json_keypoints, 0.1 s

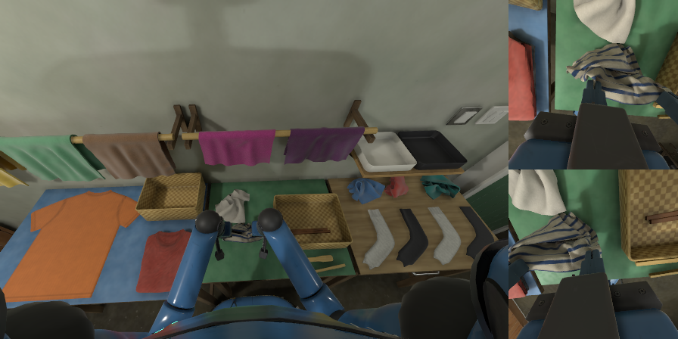R 392 -51 905, 19 7 -98, 1 -100 -6, 2. L 395 105 905, 19 -7 -98, -2 -100 7, 2. Base. Head -3 52. Camera 105 -4 1684, 62 -3 -78, -5 -100 0
{"right": {"points": [369.5, -58.5, 1022.9, 391.9, -39.6, 906.0, 392.1, -61.7, 904.6]}, "left": {"points": [372.6, 113.2, 1022.8, 395.0, 93.5, 906.0, 395.4, 115.7, 904.5]}, "base": [0.0, 0.0, 0.000], "head": [-0.053, 0.900]}

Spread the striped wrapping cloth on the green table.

{"right": {"points": [364.3, -57.3, 1056.3, 398.8, -36.5, 942.6, 399.2, -61.7, 940.9]}, "left": {"points": [366.5, 115.5, 1056.2, 401.0, 94.9, 942.5, 401.6, 119.6, 940.9]}}
